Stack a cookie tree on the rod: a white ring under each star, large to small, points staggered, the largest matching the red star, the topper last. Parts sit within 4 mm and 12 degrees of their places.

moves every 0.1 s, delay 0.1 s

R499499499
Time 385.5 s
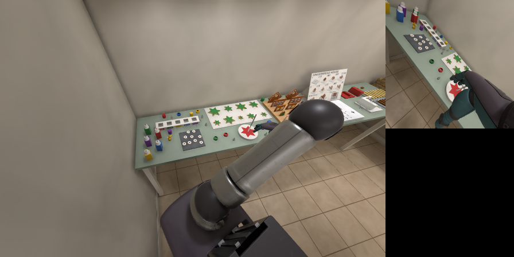C549 R606666376500600500445500583096t515488623i521606624m504606625r487607622l472604602e572561309

B501497499
B502490495
B504481489
B505471484
B507462480
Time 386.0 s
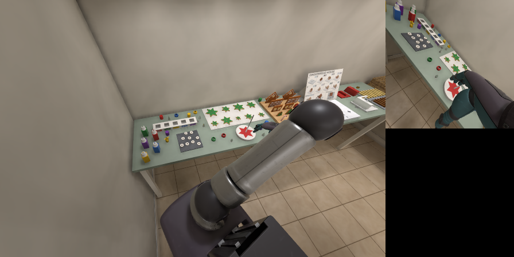C549 R606666377500600500445500583096t515488623i521606624m504606625r487607622l472604602e572561309

B508454476
B509447472
B510442469
B511438467
R500500500 B511436465
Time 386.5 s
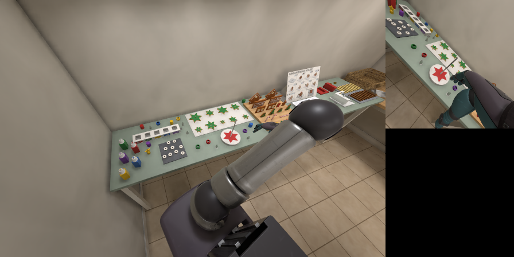C549 R606666376500600500445500583096t515488623i521606624m504606625r487607622l472604602e570561307

B511435465
B511435465
B511436466
B510439467
B509444470
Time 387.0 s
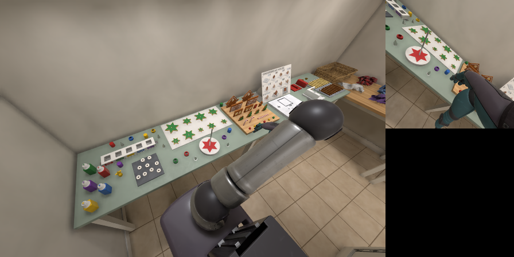C549 R606666376500600500445500583096t515488623i521606624m504606625r487607622l472604602e569561307

B509450473
B508457477
B507466481
B505475486
B503484491
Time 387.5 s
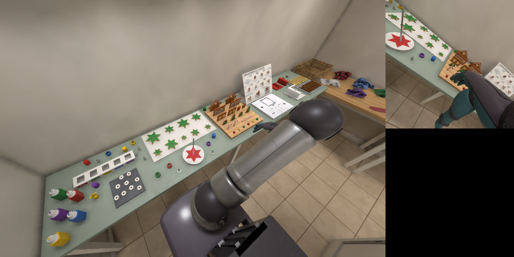C549 R605666376500600500445500583096t515488623i521606624m504606625r487607622l472604602e570560307

B501493496
hold
hold
hold
hold
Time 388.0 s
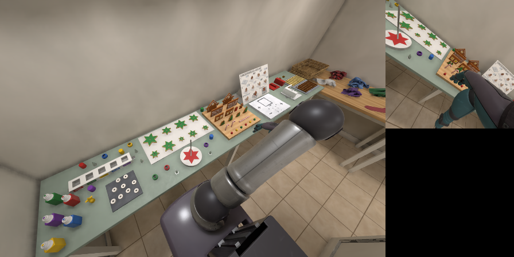C549 R605666376500600500445500583096t515488623i521606624m504606625r487607622l472604602e572560309

hold
hold
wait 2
Ri499500500m500495500r500499500
Ri497500500m500471496r500482501l500495503
Ri495500500m501447477r501452490l503467506
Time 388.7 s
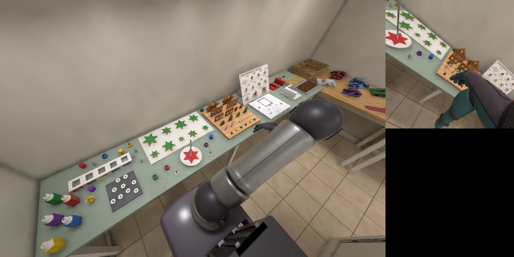C549 R606666376500600500445500583096t515488623i521606624m504605625r487606622l472604602e572561309

Rm502448460r502438461l507440489
Ri497500500m502470456r502458450l507444460
Rr501484463l502472455
Rm500499489r501498481
Rm500500497l500502491
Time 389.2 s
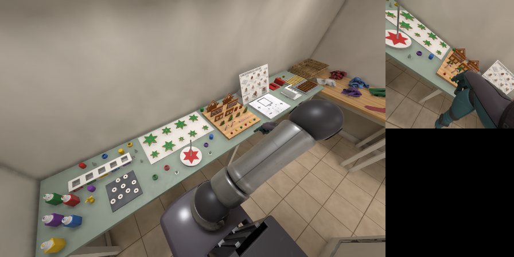C549 R606666376500600500445500583072t515488623i515605624m506544578r490541575l479538571e572561309

R498500499t500504501i500493501r500500495l501500496
R489502497t500512501i500484501
R477504494500499500500t500514501i500485501
R461507490499498501500t500513500i500487500
R449510487499497502500t500512500i500487500
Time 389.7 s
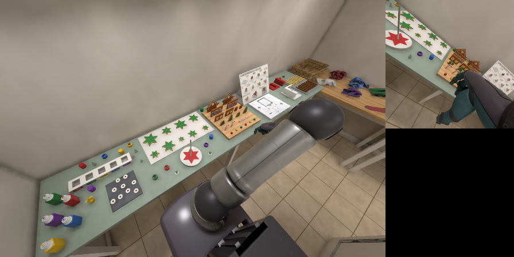C549 R603667376500600500445500583054t515499624i515591625m506544575r490540566l479539560e571560308

R440512485499497502500t500513500i500488500
R437512483499496502500t500513500i500490500
R436512483498496502500t500511500i500495500
R436512483498496503500t500499500
R435512483498495503500t500503499i500493499m500500498r500500499l500500498
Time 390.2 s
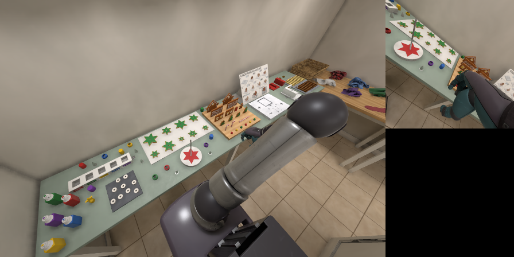C549 R579672369497600498441500581027t515518624i515574625m506544575r490540566l479539560e566553305

R435511482498495503500t500499500i500499500m500499500r500501500l500500499
R435510483498495503500t500505500i500496500m500500499
R435510483497495503500t500502500i500502500m500500501r500500501
R435510483497494503500t500503500i500497500r500499500
R436510483497494503500t500501500i500502500
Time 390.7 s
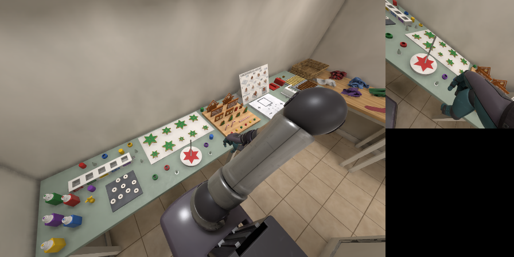C549 R551677362493600494435500576022t515520624i515571625m506544573r490541566l478539559e562550305

R436509483497494503500
R435509483497494503500e499504511
R435509483497494503500r500501500e501507514
R435509483497494503500e505511516
R436508483497494504500e511517518
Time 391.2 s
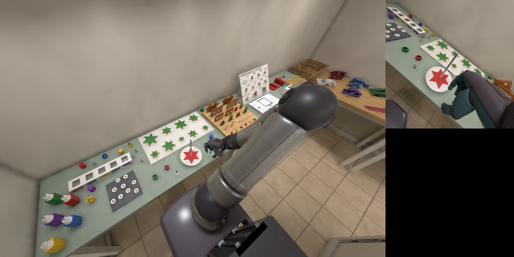C549 R523681355490599489429501570022t515521624i515573625m506544574r490540566l478539559e561551308

R436508483497493503500e517524521
R436509483497493503500e525534524
R436510483497494503500
R436510484497494503500e541568531
R436509484497494503500e539582536
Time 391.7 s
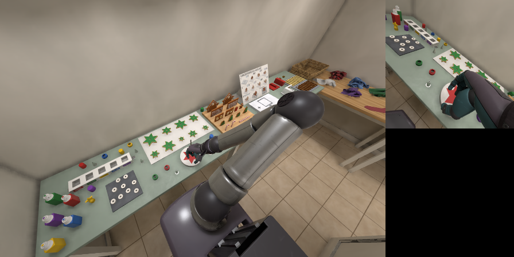C549 R496685347487598483422501563022t515521624i515573625m506544574r490540566l478539559e568562318

R436510484497494503500e525587542
R436511484497494503500e507585547
R436512484498495503500e487577550
R436513484497495503500e472570550
R437515483497495502500e460563548
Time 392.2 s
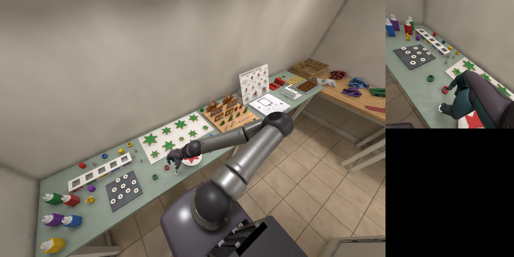C549 R468690340485596477417500555022t515521624i515573625m506544574r490540566l478539559e576597337

R437517484497495502500e451556545
R437518483498495502500
R437518483498495502500e443547534
R438520483498495502500e440546527
R439520483498496502500e439542521
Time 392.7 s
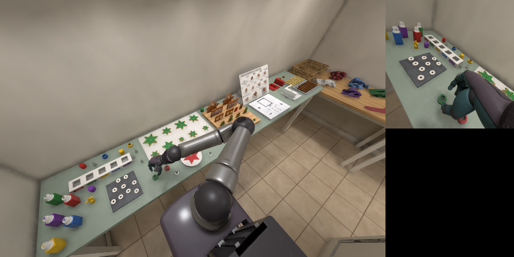C549 R440698333485595471413500549022t515521624i515573625m506544574r490540566l478539559e555621356

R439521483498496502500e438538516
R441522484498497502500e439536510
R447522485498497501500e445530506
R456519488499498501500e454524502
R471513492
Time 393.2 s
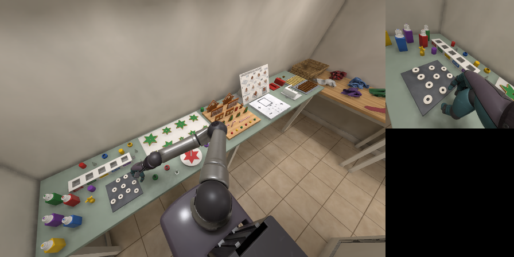C549 R415707326485593467410501543022t515521624i515573625m506544574r490540566l478539559e529636362

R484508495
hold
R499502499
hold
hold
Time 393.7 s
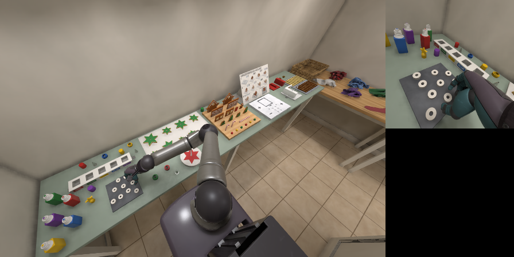C549 R407711324485593467409500542022t515521624i515573625m506544574r490540566l478539559e521641362

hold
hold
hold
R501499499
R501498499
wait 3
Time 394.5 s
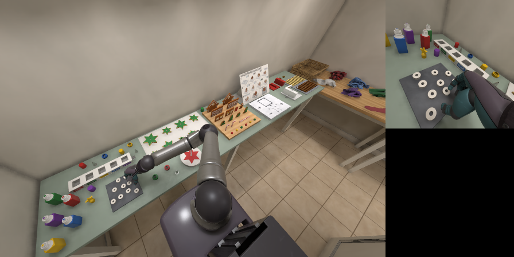C549 R407711324484593467409500542022t515521624i515573625m506544574r490540566l478539559e521641362

R498500500500496500500
R494501500500493500500
R489502501500489500500
R486502502499487500500e474469506
R485503503499486500500
R485506503500486501500
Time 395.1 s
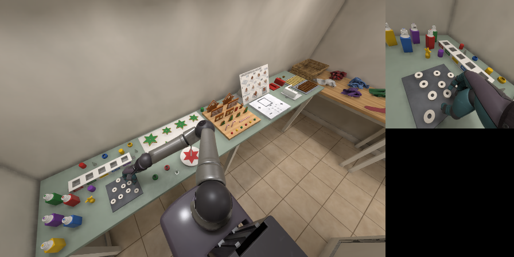C549 R404712324489593465405501532022t515521624i515573625m506544574r490540566l478539559e515633364

R489512502500490501500
R493516502500493501500
R497515501
R499511500
R501506499
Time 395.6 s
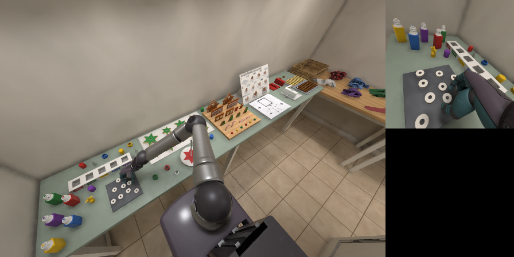C549 R399717325493593463402500518022t515521624i515573625m506544574r490540566l478539559e504626364

hold
hold
hold
Rt500505500i500496500
hold
R501500499i500496500
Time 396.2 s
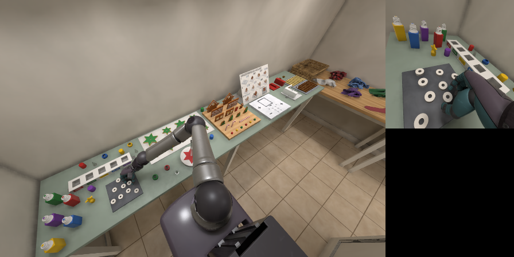C549 R399719325493593463402500518019t515523624i516571625m506544574r490540566l478539559e504627364

Rt499504500i499496500
Ri499496500
Rt500504500i500496500
Rt500504500i500495500
Rt500501500i500498500
Rt501505498i501494498m500500499r500500499
Rt501509497i502490497m500500497r500500497l501500497
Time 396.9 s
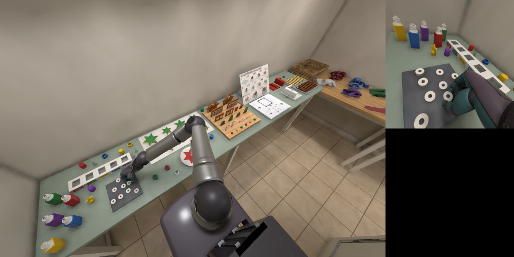C549 R399719325493593463402500518011t515528625i515566626m506544574r490540566l478539559e504627364

R501497499t501511497i502490497
R501488499i501490497m500500497r500500497
R502477500m500500497r500500497l501501497e506486502
R509467504500502500500m500500497e515478503
R518461507500503500500m500500497r500500497e526473504
